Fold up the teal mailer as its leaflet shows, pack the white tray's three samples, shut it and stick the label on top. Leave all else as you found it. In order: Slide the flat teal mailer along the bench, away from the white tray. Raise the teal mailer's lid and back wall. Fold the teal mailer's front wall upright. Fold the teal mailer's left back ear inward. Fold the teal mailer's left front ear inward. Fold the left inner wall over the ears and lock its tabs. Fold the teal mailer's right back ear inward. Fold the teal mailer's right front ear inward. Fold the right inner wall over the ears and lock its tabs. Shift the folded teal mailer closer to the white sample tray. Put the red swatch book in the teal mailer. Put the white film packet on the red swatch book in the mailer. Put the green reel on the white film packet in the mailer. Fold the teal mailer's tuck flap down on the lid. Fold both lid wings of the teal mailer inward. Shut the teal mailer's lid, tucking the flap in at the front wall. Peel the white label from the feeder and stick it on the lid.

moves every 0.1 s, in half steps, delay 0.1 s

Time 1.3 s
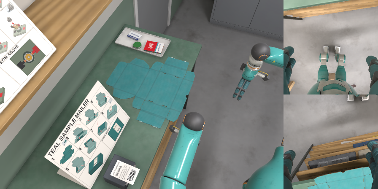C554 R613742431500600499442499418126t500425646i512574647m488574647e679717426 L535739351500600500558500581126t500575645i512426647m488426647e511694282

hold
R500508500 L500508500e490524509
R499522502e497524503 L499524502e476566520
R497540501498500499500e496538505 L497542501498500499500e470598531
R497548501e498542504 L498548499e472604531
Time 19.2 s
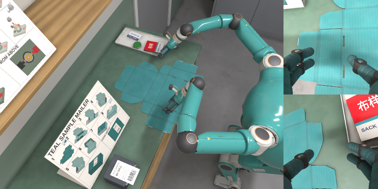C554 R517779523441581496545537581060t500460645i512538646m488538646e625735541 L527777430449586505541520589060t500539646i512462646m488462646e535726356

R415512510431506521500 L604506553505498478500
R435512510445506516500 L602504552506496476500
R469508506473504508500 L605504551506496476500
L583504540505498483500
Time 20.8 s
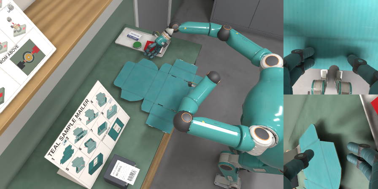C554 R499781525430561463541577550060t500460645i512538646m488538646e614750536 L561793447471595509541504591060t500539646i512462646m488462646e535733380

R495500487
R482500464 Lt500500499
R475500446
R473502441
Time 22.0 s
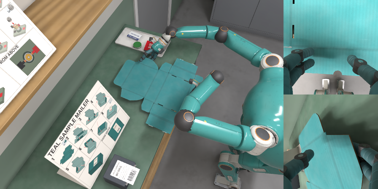C554 R493781512430561463540577550060t500460645i512538646m488538646e609750532 L555784446455588514542507591060t500539645i512462646m488462646e536727378

L426508501522506561500e495508491
L425514503520506561500e496516500
Rm500501501 L438518504517506553500e500508511
L457526504513504536500e502500516
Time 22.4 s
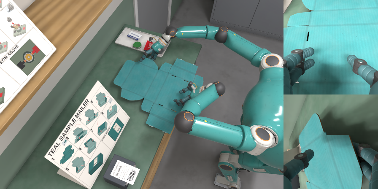C554 R493781512430561463540577550060t500460645i512538646m488538646e609750532 L537783446422555529541512590060t500539645i512462646m488462646e535728378

L477530503509502521500e505496524
L488532503504500510500e506490526
Rm500499500 L495532502e511492531
L495532502501500503500e507500525
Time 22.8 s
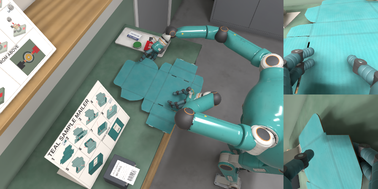C554 R493781512430561463540577550061t500460645i512538646m488539647e609750532 L532789447415542532541513590060t500539645i512462646m488462646e536727382

L496530500
Rm500498499 Lt500501501
Lt500502501
Lt500503501m500502501
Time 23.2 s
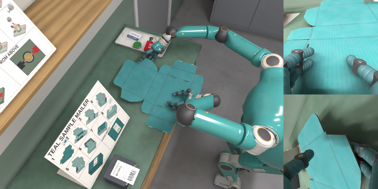C554 R493781512430561463540577550061t500460645i512538646m488539646e609750532 L532791448414539533541512590059t500537645i512462646m488460646e538727385

Lm500503501
R508486497504490510500m500498500 Lt500504501
R524460490512474533500
R540444489515464552500 Lm500503501
R549438488513462562500m500497500 Lt500504500
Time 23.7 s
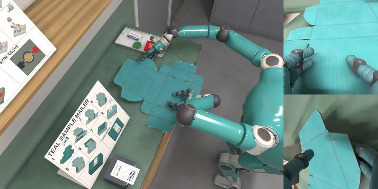C554 R496777511427555459527578556061t500460645i512538646m488539646e613751535 L532791448414539533541512590059t500538645i512462646m488461646e538727385

R556438485508464564500 Lm500503501
R562440481503466564500 Lt500505500
R568444477510462554500e545552512 Lt500505501m500504502
R571450471529456540500m500495500e523514508
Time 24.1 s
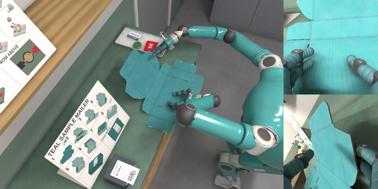C554 R508763507422522441475575561061t500460645i512538646m488540647e627764542 L532791448414539533540513591059t500538645i512462646m488461646e538727385

R571458461545454528500e511476509
R573470455555456519500 Lt500505501
R579480453561462515500m500494499
R581494452561472515500
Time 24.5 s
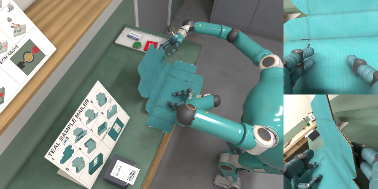C554 R524754499439526425439546565061t500460645i512538646m488540647e632761545 L532790447414539533540513591059t500538646i512462646m488462647e538727385

R584508451558480518500m500494499
R586518452554484521500m500494500 Lt500505500m500503500
R584528455549488523500
R578538459542492524500 Lt500506500
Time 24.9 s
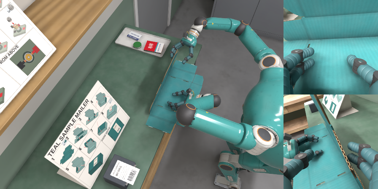C554 R543755489445549432425507566060t500460645i512538646m488538646e642752549 L532790447414539533540513591059t500539646i512462646m488462647e538727385

R570548467537496525500
R560552471531500524500e575464503
R542542477523500518500m500498499e558464501
R523526486511498509500e530482500
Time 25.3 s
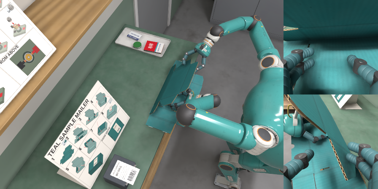C554 R559764482437555446425475561059t500460645i512538646m488536647e659745551 L532791447414539533540513591060t500539645i512462646m488462647e538726385

R490496504495498496500m500499500
R453464524478500480500
R423446537463500469500
R408446544451502466500m500500501
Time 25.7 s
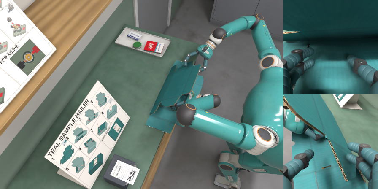C554 R556761483439555443424481562059t500460645i512538646m488536646e653747550 L532791447414538533540513591060t500539645i512462646m488462647e538727385

R398460550446506468500m500501500
R392474554442512469500
R393490557445514466500 Lt500506501
R399506559451514462500
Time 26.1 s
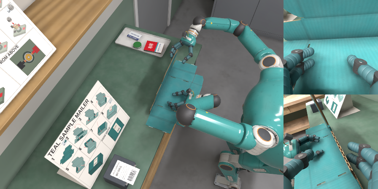C554 R538753491448545427426520565060t500460645i512538646m488537647e637754547 L532791447414539533540513591060t500539645i512462646m488462647e538727385

R416516564459512463500m500501500
R442518580465512470500
R480516594474514478500 L495524502493500486500
R519510599487518486500 L490520502486496466500m500502500
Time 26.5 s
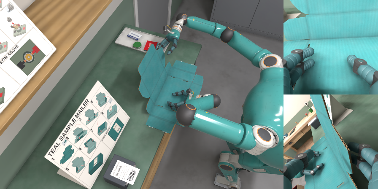C554 R521755504452533419441557558060t500460645i512538646m488537647e619757539 L532791447414539533540513591060t500539646i512462646m488462647e538726385

R547504585499526487500e575486543 L486518503483494454500
R559500546509532478500 L486518503485494454500
R563498511517536470500 L488518502486496461500
R568498494519542465500 L488518502486496461500m500503501
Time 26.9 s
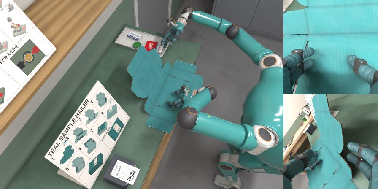C554 R529755521443537427460565564060t500460645i512538646m488538647e632754545 L531790448425561526540511591061t500540646i512462646m488462646e537721377

R579500483522550457500 L488518502486496457500
R585500473522554453500e594402503 L488518503485496454500
R577506461513558458500e570412493 L488520502485496454500t500503500i500501500
R567510455505562463500 L488520502488496456500t500496500i500503500m500504500
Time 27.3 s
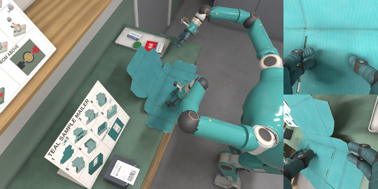C554 R545756518437565457505558581060t500460645i512538646m488538647e654738550 L529790448444581517541508591062t500541646i512462646m488462646e537719372

R559516447499562467500 L490522502489496459500t500491499i500506499m500506499
R551518437494564474500 L490522502489498459500t500488498i500508499m500508499
R546520428490566478500 L490522502489498459500t500490499i500504500m500507500e494520508
R541522424486568481500 L493522501494498469500t500494500i500500501m500505501
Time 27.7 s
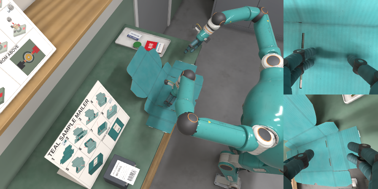C554 R560759506442580489557551565060t500460645i512538646m488538647e657729548 L527790449473596507541504591053t500536644i512468646m488462645e537721372

R542524420486572481500e423482487 L499520502498500484500t500500501i500497501
R539526419486572481500 Lt500502501i500496500m500502501
R532534414483570484500 L502520501501500498500t500503501
R522544407482570486500 Lt500504501i500497500m500501501
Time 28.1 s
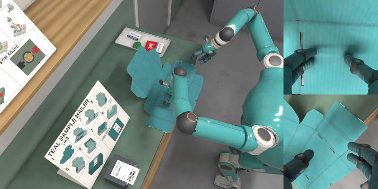C554 R569763492450587507584546529060t500460645i512538646m488538647e644726545 L527790449483598505540503591052t500533645i512466647m488462645e536722373

R507554407481562490500
R493560408481554494500e389502440 Lt500505501
R488566410479550498500 Li500499500
R488558421483542499500 Li500499500
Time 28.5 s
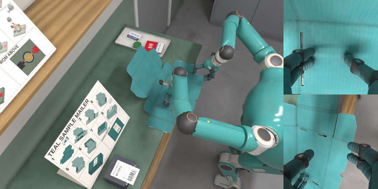C554 R572774472462591516590540483060t500460645i512538646m488538647e618725534 L527790449483598505540503592053t500533645i512464646m488462645e536722373

R493534456490524498500
L502520501
Lt500505501
hold
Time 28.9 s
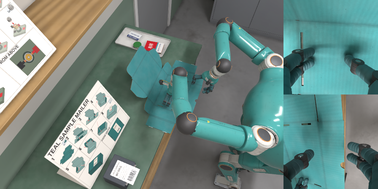C554 R571782461466593516585538462060t500460645i512538646m488538647e606728526 L527790449483598505540503592054t500533645i512463646m488462645e536722373

Li500499500
hold
R495502502
hold
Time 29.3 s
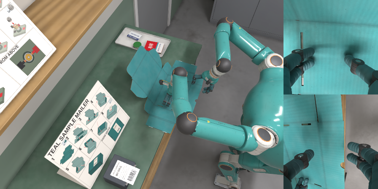C554 R571782461466593516585538462060t500460645i512538646m488538647e607728526 L527790449483598505540503592054t500533645i512463646m488462645e536722373

Lm500500501
hold
hold
R501532498501500507500
R503562499505500513500
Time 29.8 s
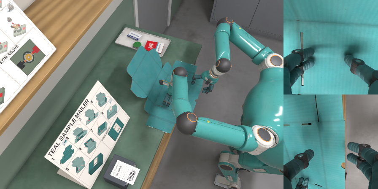C554 R570782461465592516584538462060t500460645i512538646m488538647e607728526 L527790449483598505540503592054t500533645i512463646m488462645e536722373

R499572502506500516500 L502520501
R489560506505500513500
R470534514503500508500
R460502518e506500507
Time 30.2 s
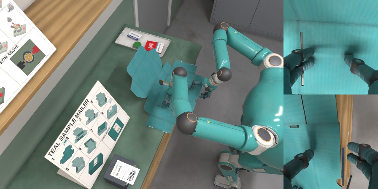C554 R569795462456588519580548464060t500460645i512538646m488538647e604736525 L527790449483598505540503592054t500533645i512463646m488462645e536722372

R470468514501500503500e512474507
R487442505
R484432506496500494500
R470434514494500484500
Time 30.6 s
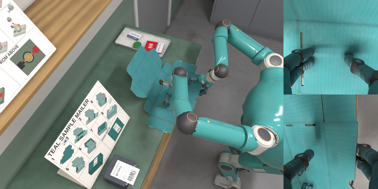C554 R563786465457588519580548464062t500460645i512539647m488540647e606731527 L527790449483598505540503592054t500534645i512463646m488462645e536722373

R454446522491500481500
R442458525491500481500i500497500m500496499
R434476528492500488500i500495500
R432490528496500494500i500494500m500493499
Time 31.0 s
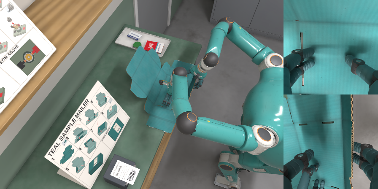C554 R554778469467593515585536462065t500460645i512542647m488543647e608729527 L527790449482598505540502592055t500535645i512463646m488463645e536722373

R439508526500500500500i500493499m500491499e492508494
R450520520i500492499e492508494
R471516512m500490499
R497506503i500493500
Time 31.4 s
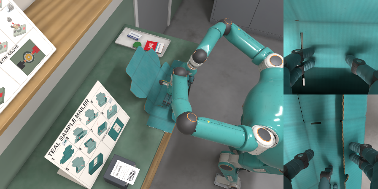C554 R544779473468594514586535462063t500460645i512540646m488541646e606730526 L526790449482598505539502592056t500536645i512463646m488463645e536722373

R531494487500500500500i500494500m500491500
R556490476495500491500i500495500
R545508480487500469500
R521532491477500447500i500501500m500498500
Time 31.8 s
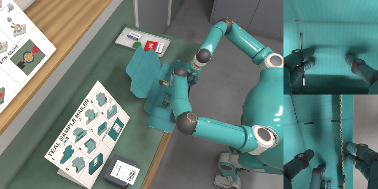C554 R552778470477597510589525461056t500460645i512533646m488533646e607730527 L526790449482598505540502592056t500536645i512463646m488463645e536722373

R500548500472500434500i500504500m500499500
R490550504471500436500m500501500
R490544502481500457500m500501500
R495536502493500482500i500502500m500502500
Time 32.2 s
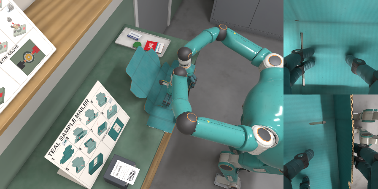C554 R552786469517598492590481460058t500460645i512536646m488535646e601737523 L526790449482598505540502592056t500536645i512463646m488463645e536722372

R499530502
R499528502m500501500
R499530502
hold
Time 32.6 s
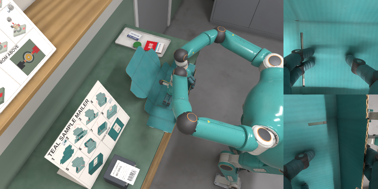C554 R552789469518598491590480461058t500463644i512538646m488538646e599740521 L526790449482598505540502592056t500536645i512463646m488463645e536722373

Rt500497502m500499501
Rt500496502
Rt500495503 L503516499
L502490494501506498500
Rt500494503 L497462486503518499500
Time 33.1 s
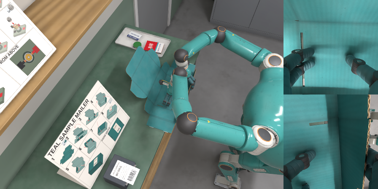C554 R551789470517598492590481460057t500464644i512538646m488539647e600740522 L526790449482598505540502592056t500536645i512463646m488464645e536722373

Rt500493503m500498500 L479444463512546503500t500502500m500499501
Rt500492502 L463448439522576505500
Rt500491502 L453462426524588506500
L450470429523586508500
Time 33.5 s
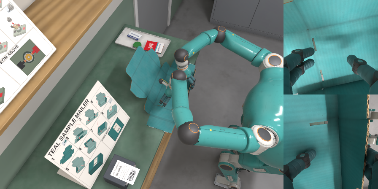C554 R551789470517598492590481460057t500464645i512538646m488538647e600740522 L523781442484597519567497574060t500539645i512463646m488462646e536721356

Rt500490501m500498499 L443478435522582509500e514546400
L433490437520578509500e508558430
Rt500489501 L425502440518574508500e502568455
Rt500489502e496518498 L416510443518574508500e491576485
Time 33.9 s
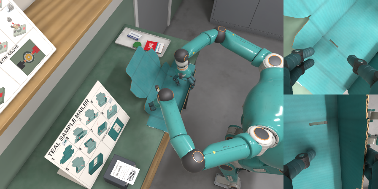C554 R552789469517598492590481460057t500463645i512538646m488538646e600740522 L510776426499591542599494515060t500539645i512463646m488462647e539735333

Rt500488502 L415520449517570507500e486578513
L426538469515560506500e481570535
Rt500488502 L450550496511546505500e481546546
Rt500487502e498510499 L486548529506524502500
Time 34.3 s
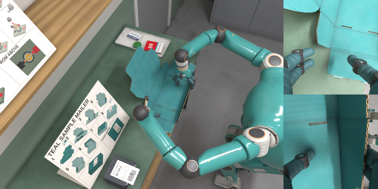C554 R552789469517598492590481460057t500463645i512538646m488538646e600740522 L495781417517585549595499469060t500539645i512463646m488462647e535749339

Rm500499500 L519530547499506502500
Rt500486502 L544510545493494501500
L555488534486486498500
Rt500486502 L559466520476478496500
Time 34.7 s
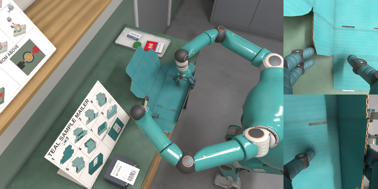C554 R552789469517598492590481460058t500463645i512538646m488538646e600739522 L499786424519586548593499464060t500539645i512463646m488462647e535750341

Rt500485502 L563456516471472496500
L563458526473470497500
Rm500500501 L559466540476472496500
L550476556481474494500
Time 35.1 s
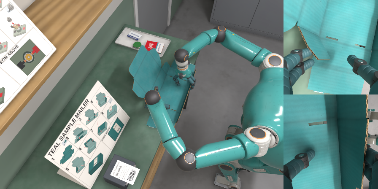C554 R552789469517598492590481460058t500462645i512538646m488538646e600739522 L512778428513593534598493484061t500539645i512461647m488462647e534742343

Re496516498 L540484565484472496500e492470564
Rm500499500 L528494566487470495500i500502500e495472568
L517500557489474495500
Rt500486501m500499499 L505506535494486498500i500502500
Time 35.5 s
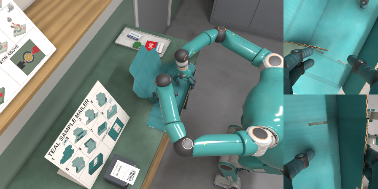C554 R552789469517598492590481460059t500462646i512538646m488538647e600739522 L521774440510596524599489506061t500539645i512461647m488462647e533736356

Li500502500
hold
hold
hold
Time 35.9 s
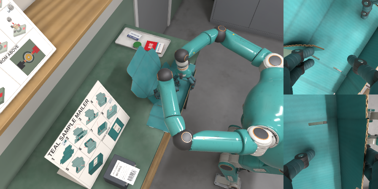C554 R552789469517598492590481460058t500462645i512538646m488538646e600739522 L522774445509597523599488512060t500539645i512463647m488462647e533736361

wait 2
L495504502
Li500500499
Li500499500
Rt500487501
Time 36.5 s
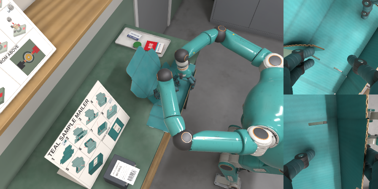C554 R552789469517598492590481460058t500462645i512538646m488538646e600739522 L522774445509597523599488512060t500539645i512463646m488462647e533736361

hold
hold
hold
L500472485498496499500
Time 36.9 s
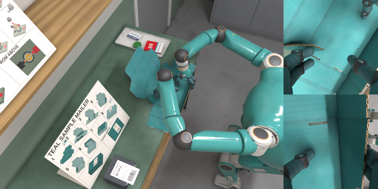C554 R552789469517598492590481460058t500462645i512538646m488538646e600739522 L522774445509597523599488512060t500539645i512462647m488462647e533736361

L503446462499490497500
L513452434498470495500
L521484413496448490500
Rm500499501 L526502402493434486500
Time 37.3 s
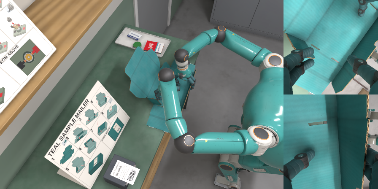C554 R552789469517598492590481460058t500462645i512538646m488538646e600739522 L524766437508597523596487523060t500539645i512462647m488462647e534732354

L531508400494430484500
L541516404493432486500
L548522412493436486500e548484403
L553528420495442487500e552484413
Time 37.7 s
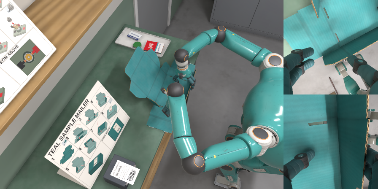C554 R552789469517598492590481460059t500462645i512538646m488539647e600739522 L531767416505597522573481566060t500539645i512462647m488462647e540731332

L552532429496448490500e550496423
L537548448495462491500e537506444
Rm500499499 L514562473496476494500e520510467
L487568495e502516490
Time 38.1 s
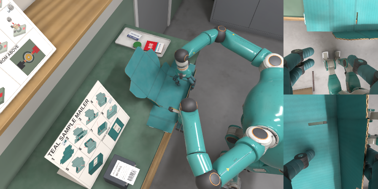C554 R552789469517598492590481460059t500462645i512538646m488538647e600739522 L542775401504598521542479588060t500539645i512462647m488462647e550729316

Rm500499499 L466562508e490514509
L445534518501498503500e482516516
Rm500499500 L428504526504498506500e478512526
L429490539507498505500e474506535
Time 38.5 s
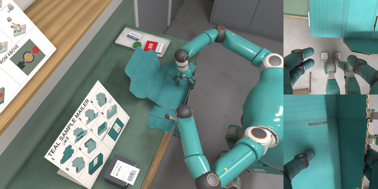C554 R552789469517598492590481460058t500462645i512538646m488538646e600739522 L536786401504598521537479591060t500539645i512462647m488462647e549732316

L438488554508498506500
L457490566508498506500
L476492577508498506500
L501496581507498505500
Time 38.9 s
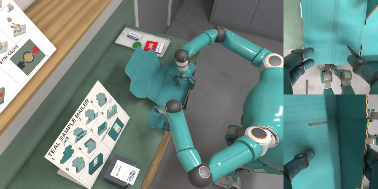C554 R552789469517598492590481460058t500462645i512538646m488538646e600739522 L524784412500597526537476590060t500539645i512462647m488462647e543734325

Rt500488502 L522500577
L543506562501500498500
Rm500500501 L559512546499502493500
L563514526494504489500
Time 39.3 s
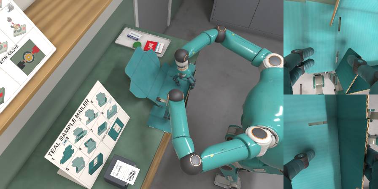C554 R552789469517598492590481460058t500463645i512538646m488538646e600739522 L528783427498596529537474589060t500539645i512462647m488462647e537735337

L559514510493504486500
L536510502496502490500
Rm500498500 L511506500
hold
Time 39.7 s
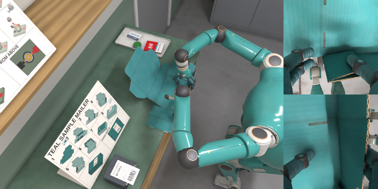C554 R552789469517598492590481460059t500463645i512538646m488539647e600739522 L540785430506597525536475590060t500539645i512462647m488462647e536736341

Lt500501501
Lt500502501
Rm500497499
L496500500
L482476501e503484499
L470448500t500502500e504476502
